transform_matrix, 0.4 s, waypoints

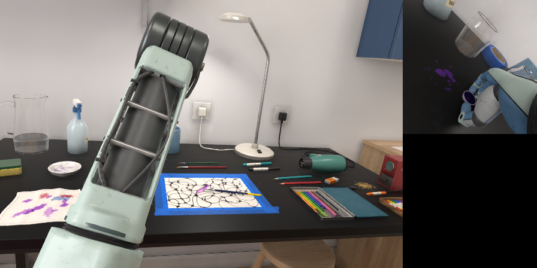R 834 393 -3, 1 1 -100, 71 70 1, 12, tips 14 22 90, 15 55 91, 5 37 62, -8 34 55, -18 33 50. Camera 132 -314 430, 82 51 -27, 55 -83 10
matrix: -0.700 0.714 0.012 0.834 0.714 0.700 0.007 0.393 -0.003 0.013 -1.000 -0.003; gripper: 0.012; thumb: 0.014 0.022 0.090; index: 0.015 0.055 0.091; middle: 0.005 0.037 0.062; ring: -0.008 0.034 0.055; little: -0.018 0.033 0.050

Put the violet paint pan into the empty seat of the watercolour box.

matrix: -0.700 0.714 0.011 0.832 0.714 0.700 0.007 0.391 -0.003 0.013 -1.000 0.001; gripper: 0.008; thumb: 0.014 0.024 0.089; index: 0.015 0.052 0.090; middle: 0.005 0.037 0.060; ring: -0.008 0.034 0.053; little: -0.017 0.033 0.049
